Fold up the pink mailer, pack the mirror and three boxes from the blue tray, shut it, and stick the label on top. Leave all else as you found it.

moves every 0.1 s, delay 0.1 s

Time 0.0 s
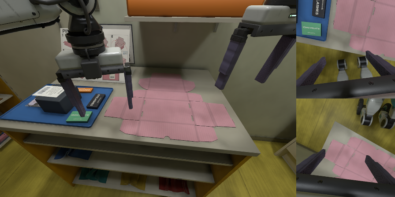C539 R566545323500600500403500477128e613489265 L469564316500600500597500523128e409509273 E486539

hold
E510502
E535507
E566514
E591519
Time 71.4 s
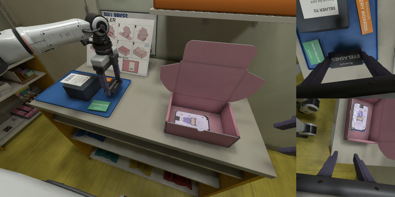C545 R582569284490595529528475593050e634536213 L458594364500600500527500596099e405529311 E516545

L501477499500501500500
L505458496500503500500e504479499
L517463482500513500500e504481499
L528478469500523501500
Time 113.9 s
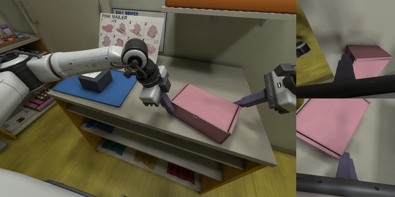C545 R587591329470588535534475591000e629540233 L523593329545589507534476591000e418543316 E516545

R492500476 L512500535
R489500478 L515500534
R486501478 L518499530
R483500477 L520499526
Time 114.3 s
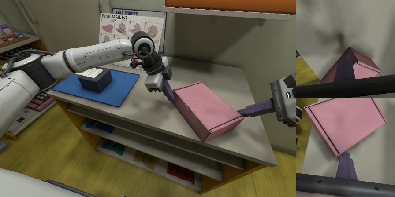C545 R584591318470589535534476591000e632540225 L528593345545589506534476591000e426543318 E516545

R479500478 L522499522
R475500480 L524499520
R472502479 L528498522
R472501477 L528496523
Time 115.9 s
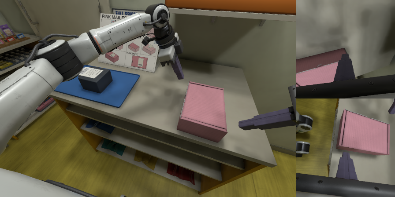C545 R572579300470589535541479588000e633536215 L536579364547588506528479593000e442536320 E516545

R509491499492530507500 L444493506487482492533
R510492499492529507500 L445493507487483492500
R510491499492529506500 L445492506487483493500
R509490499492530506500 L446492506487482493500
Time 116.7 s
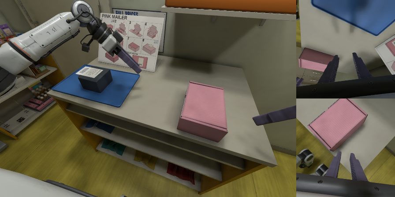C545 R581570299484593534597509523028e633531218 L487571370564577505473516595045e401540309 E516545

R509491498492530507500 L445493508487482493500
R508491498492529507500 L445492508487482492500
R508492498493527506500 L445492508488483492500
R505495499496517503500 L444492508488483493500
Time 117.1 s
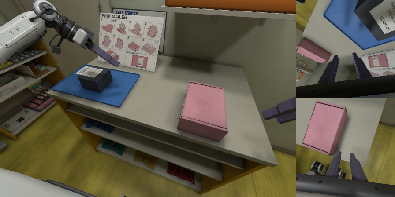C545 R585566298488595528595519476028e632529221 L462567374570570510451537579045e388540300 E516545

R501498500498506501500 L444493508488482493500
L445492508488482493500
L445492509488483493500
L445493509488483493500
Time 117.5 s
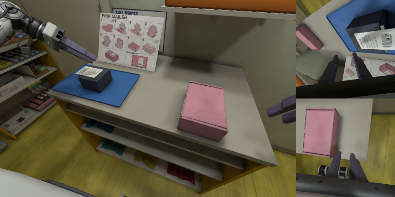C545 R586564298489596526590521461028e632528222 L437564377575564517438556555045e382539293 E516545

L446496508488483494500
L452503507490486495500
L460513506494490497500
L469525505497495499500
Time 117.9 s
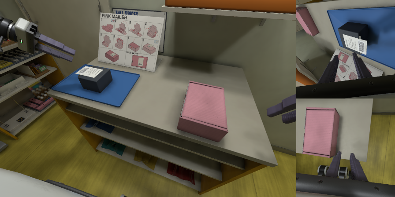C545 R586564298489596526590520461028e632528222 L414562381576560525435570528045e382538294 E516545

L477531503
L488521502
hold
hold
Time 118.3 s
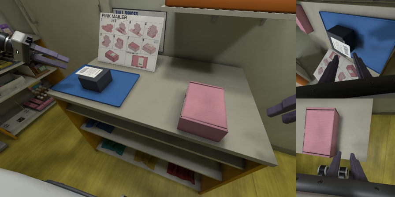C545 R586564298489596526590520461028e632528222 L404572382576560526435572523045e386539297 E516545

hold
hold
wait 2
L499500500
hold
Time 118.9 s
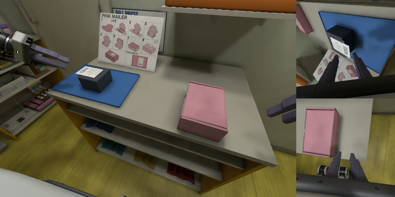C545 R586564298489596526590520461028e632528222 L403572382575560526434572523045e386539298 E516545

hold
hold
L510508505
L519515510
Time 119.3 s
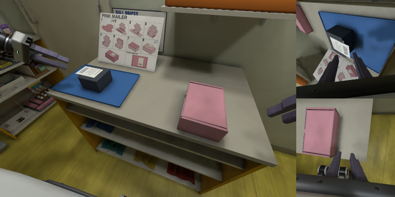C545 R586564298489596526590520461028e632528222 L404573383575560527434572523045e386539298 E516545

L522517511
L519516510
L516513508
L513510506500500499500
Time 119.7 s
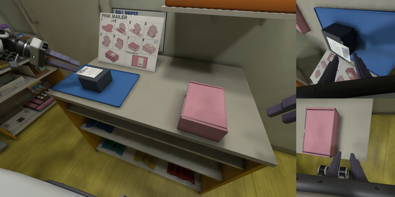C545 R586564298489596526590520461028e632528222 L413580387575560526434572523045e387543299 E516545

L507505502
hold
L499500500
L499500500500500500460
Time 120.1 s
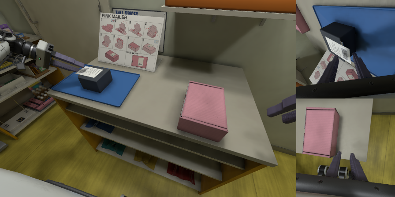C545 R586564298489596526590520461028e632528222 L415582388576560526435572523045e388544299 E516545

L500500500500500500460
L500500500500500500460
hold
hold
L500500500500500500471
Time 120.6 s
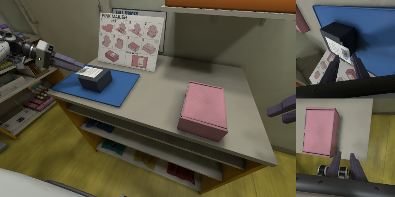C545 R586564298489596526590520461028e632528222 L415582388576560526435572523040e388544299 E516545

hold
hold
L497509501
L499501501
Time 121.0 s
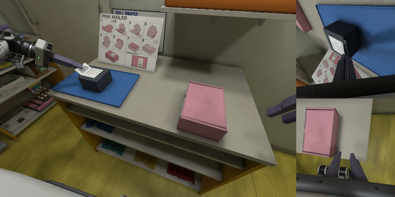C545 R586564298489596526590521461028e632528223 L416580388577558527437574523001e388544300 E516545

L502491500
L503479499
L504471499
L504467499500500501500
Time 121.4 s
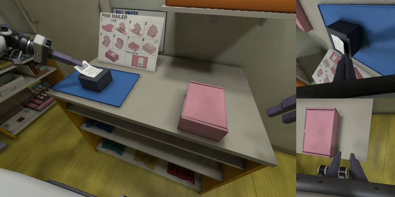C545 R586564298489596526590520461028e632528222 L417576387576559526436573523000e387542298 E516545

L503465499
L503463498
L503466499
L502480500
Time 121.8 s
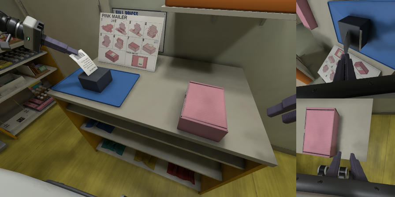C545 R586564298489596526590520461028e632528222 L418559387575560526435572523000e387536299 E516545

L501494500
hold
hold
L517499493e486505485
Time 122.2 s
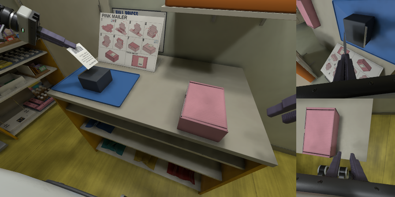C545 R586564298489596526590520461028e632528222 L419554387575560526435572523000e388534300 E516545

L534499486e477508477
L542499480
L548499478
L553498477
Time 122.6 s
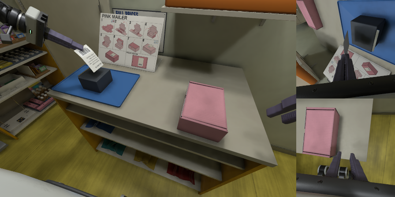C545 R586565298489596526590520461028e632528222 L431554382575560526434572523000e381536292 E516545

L555497476500501499500
L555497476
L554498476
L554499476500501500500
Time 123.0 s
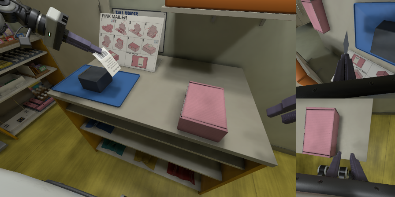C545 R586564298489596526590520461028e632528222 L454553371575560526435572523000e377538287 E516545

L553499477
L553498477e507496511
L551499477500501499500
L550500478
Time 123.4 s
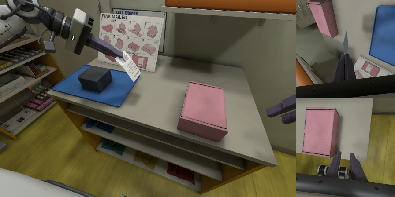C545 R586564298489596526590520461028e632528222 L475553362575560526434572524000e380537291 E516545

L550502479
L549502479
L548502479
L547503479
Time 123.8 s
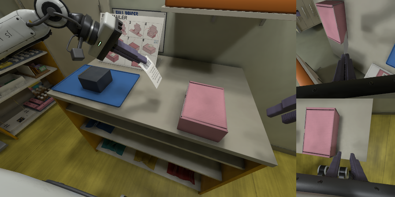C545 R586564298490596526590520461028e632528222 L500553351576560525435572524000e387537299 E516545

L547504479500501500500
L547503479
L547504479e535494521
L547504479e538494520
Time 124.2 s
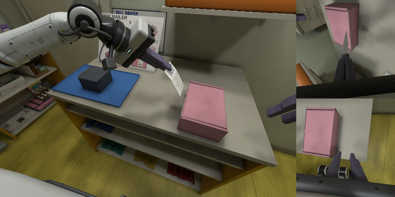C545 R586564298490596526590520461028e632528222 L521555341576560525435572525000e400536309 E516545

L547503479e540495518
L547504479e544496516
L548503480e546495513
Re500498499 L540502483
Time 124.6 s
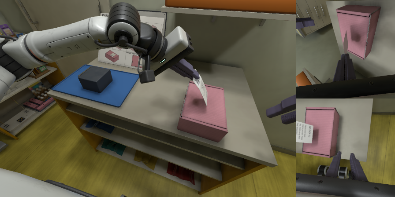C545 R586565297490596526590520461028e632528222 L543557331576560524435572525000e418533317 E516545

L520501491
L504499498500501499500
L499501500
hold
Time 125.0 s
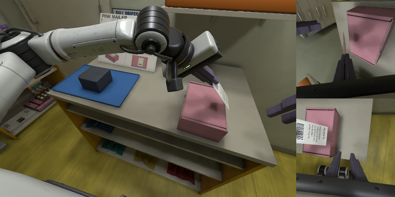C545 R586564298489596526590520461028e632528222 L553557327576560524435572525000e429531319 E516545

R495500507500500499500 L498503500
R481501524499499495500 L494513502
R469501538498499492500 L492521504
R465501543498499491500 L493522504
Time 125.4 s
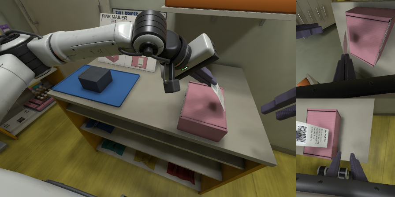C545 R584565300491596526590519461028e630526230 L553558327577560524436572525000e427533319 E516545

R466500542498499491500 L494519502
R466500542499499491500e461484552 L493516502
R471501536499499493500 L491515503
R485500519 L491515503
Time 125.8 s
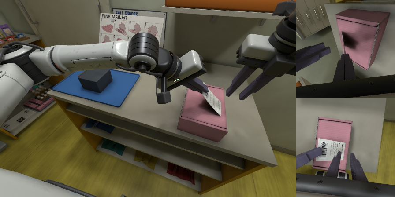C545 R569565319503598522593505462028e615520256 L550567328576560524436572525000e423538318 E516545

R496506505 L492516503
R496521502 L494515502
R493533503 L494516503
R492537503 L495517503
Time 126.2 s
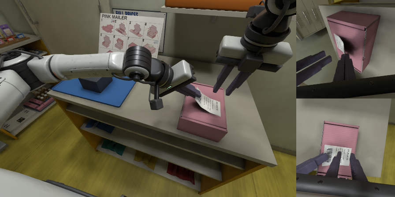C545 R562569326508598521593500463028e610520262 L546575330577560524436572525000e419543317 E516545

R493533502 L497514501
R496526501 L498507500
R499517501 L498503500500500501500
R500508500
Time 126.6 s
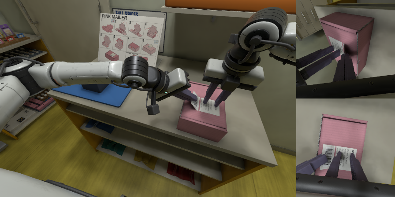C545 R560584327508597521593500463028e610527263 L544580330577559524436573525000e417546316 E516545

R501508500
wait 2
L499499500
L499497500500500501513
L499496500
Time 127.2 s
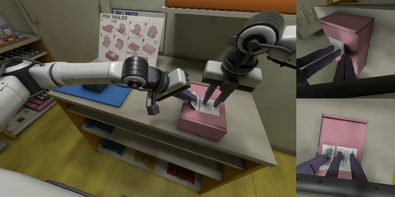C545 R560584328508597521593500463028e610527264 L544581331577559524436572526000e418546316 E516545

R501508500500500500500
hold
R501508500 L498497501
L494494503
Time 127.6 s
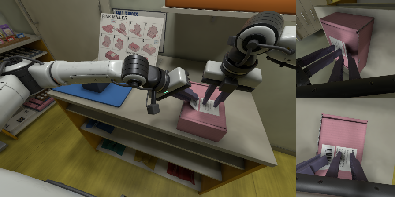C545 R560584328509597522593500463028e610527264 L544579330576560524436572526014e418545316 E516545

L488488506
L482482508
L477478510e477485492
L469479512e471485488
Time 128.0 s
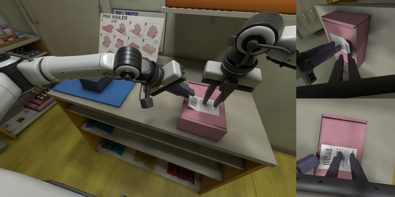C545 R560584328509597522593500463028e610527264 L539574333576560524435572526014e413542315 E516545

R501506500 L466482514e471489486
R500496501e499497500 L478490509
R496486502e496489502
R487483505 L500500500
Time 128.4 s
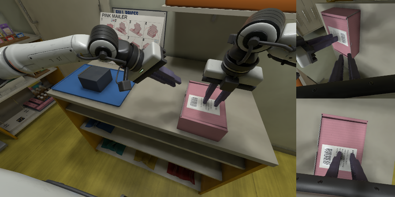C545 R560583328509597521593500463028e609526264 L527566337576560524436572526014e402537310 E516545

R480490507
R481503508
R487514506
R494517502
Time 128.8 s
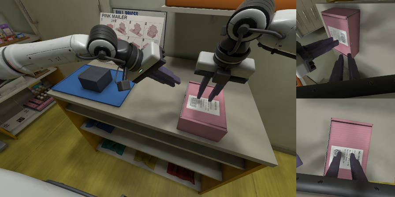C545 R552579330508597521593500463028e604524268 L526566337576560524435572526014e401537309 E516545

R498515500
R500509500
hold
hold
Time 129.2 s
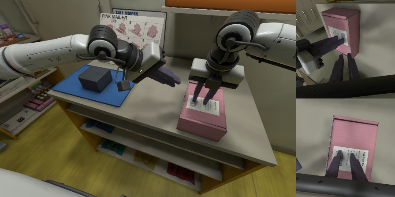C545 R551584331509597522593500463028e603526269 L526566337576560524435572526014e401537310 E516545

hold
hold
L501501501
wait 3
R500492500 L490496505500500500540
R502477499499500501540 L479491509500500500540
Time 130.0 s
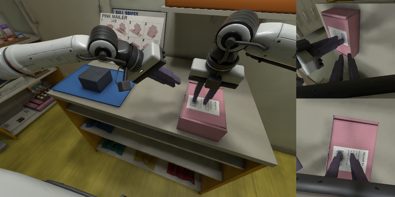C545 R551584331509597522593500463028e603526269 L526566337576560524435572526014e402537310 E516545

R507468496500500501540 L475488509500500500540
R515473489500500500540 L476488508500500500540
R526481482500500500540 L476489509500500500535
R535486476500500500527 L477490508
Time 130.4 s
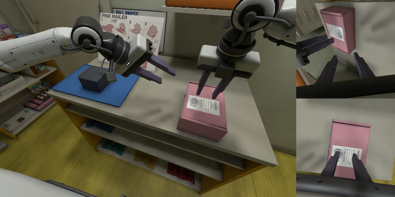C545 R554573328508597521593500463053e605521267 L516562341576560524435572526054e394536305 E516545

R539488473 L487494504
R539490472 L497498501
R538490473 L500500501
R538489473
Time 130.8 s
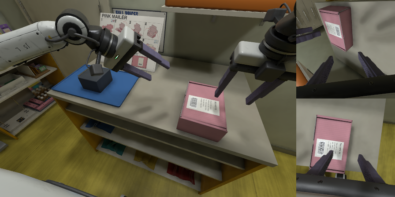C545 R570567317508597522593501463080e618521253 L510559343576560524436572526080e390536301 E516545

R538489473
R536490474
R522494484e510499477
R507499495
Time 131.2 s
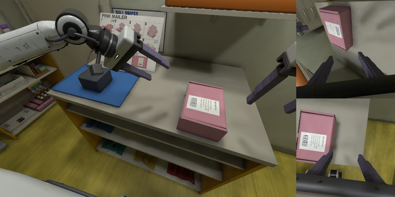C545 R587562305508597522593501463080e627522236 L510559343576560524436572526080e390536302 E516545

hold
hold
R500500500500500500500
hold
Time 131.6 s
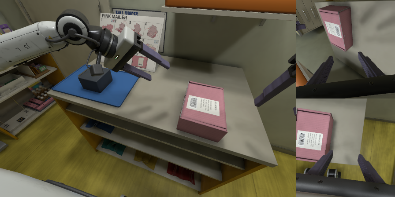C545 R589562304508597521593500463080e628522234 L510559343576560524435572525080e390536302 E516545

hold
L500499499
hold
hold
hold
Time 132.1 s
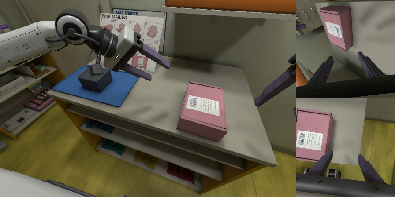C545 R589562304508597521593500463080e628522234 L510559343576560524435572526080e390536302 E516545

hold
hold
hold
hold
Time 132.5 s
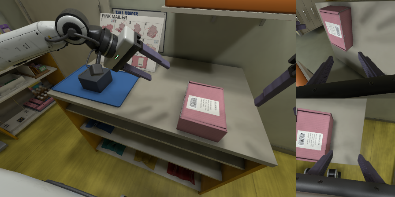C545 R589562304508597521593500463080e628522234 L510559343576560524435572526080e390536301 E516545

hold
hold
hold
hold
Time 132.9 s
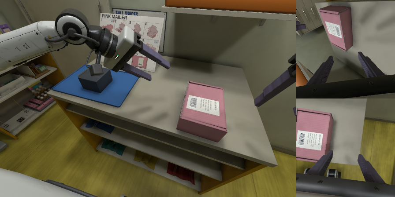C545 R589562304508597521593500463080e628522234 L510559343576560524435572526080e390536301 E516545

done
